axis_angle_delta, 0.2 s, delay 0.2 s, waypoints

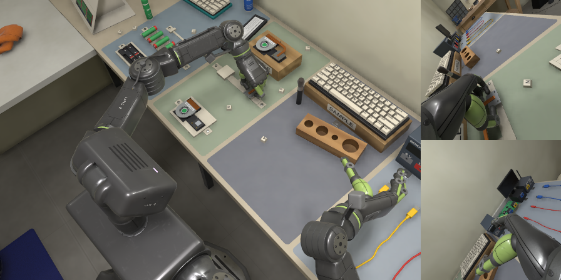R 457 -276 285, 76 60 -24, 56 -80 -24, 96, tips 15 -12 123, 21 106 124, 4 106 125, -13 107 122, -28 104 102. L 590 209 8, 0 -1 -100, 8 100 -1, 16, tips 17 -25 106, 17 -68 108, 6 -44 66, -10 -41 58, -22 -41 53. Base. Camera 3 -397 1067, 29 46 -84, 73 -68 -12

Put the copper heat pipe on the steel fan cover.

right position: 0.0 0.0 0.0; rotation: -0.51 -0.86 0.05 0.1
left position: -0.5 0.1 1.7; rotation: -0.04 -0.28 0.96 0.6; gripper: 0.2; thumb: 0.0 -0.3 -0.1; index: 0.1 0.5 -0.2; middle: 0.0 0.0 0.0; ring: 0.0 -0.1 0.0; little: 0.0 0.0 0.0
base: 0.0 0.1 0.0
